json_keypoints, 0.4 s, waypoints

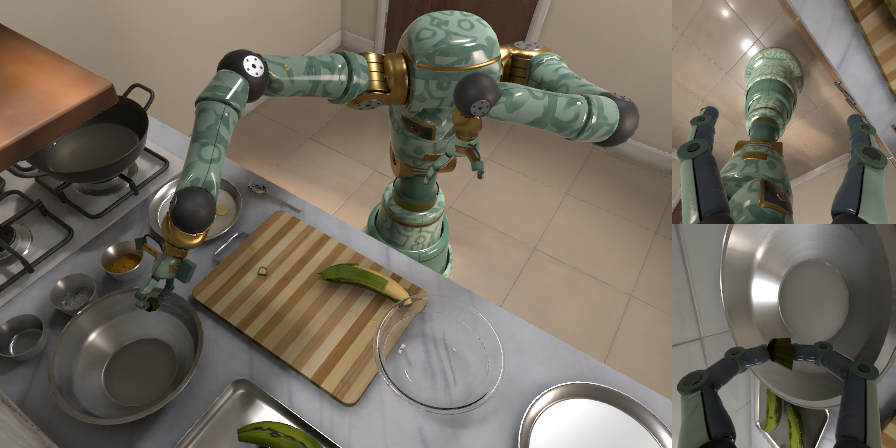R 440 -586 117, 45 -52 -73, -63 40 -67, 11, tips 0 -13 84, 0 8 84. L 297 -60 182, 0 0 -100, 0 -100 0, 83, tips 0 50 96, 0 -49 97. Camera 901 -386 812, -64 12 -76, 17 99 2
{"right": {"points": [387.0, -524.1, 204.6, 450.1, -592.3, 127.2, 430.9, -580.2, 106.8], "thumb": [0.0, -13.5, 84.2], "index": [0.0, 7.9, 84.4]}, "left": {"points": [297.4, -60.7, 301.9, 297.2, -112.0, 181.7, 297.2, -8.8, 182.0], "thumb": [0.0, 49.7, 96.4], "index": [0.0, -49.3, 96.7]}}

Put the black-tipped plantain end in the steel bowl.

{"right": {"points": [405.4, -553.0, 160.2, 473.5, -620.0, 86.9, 460.6, -614.5, 72.6], "thumb": [0.0, -11.1, 83.1], "index": [0.0, 3.9, 82.5]}, "left": {"points": [297.5, -60.7, 301.7, 297.4, -112.2, 181.7, 297.4, -9.0, 181.8]}}
